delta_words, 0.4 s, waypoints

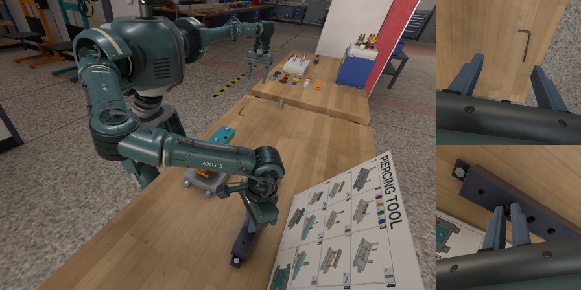R 116 490 307, 0 100 -1, -30 1 95, 9. L 203 343 981, 0 100 1, -89 0 47, 65. Base. Camera 549, 4 61 79, 100 -6 0

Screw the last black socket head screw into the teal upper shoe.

R up 11 tipaway 0 close 9 L close 1 B500500500
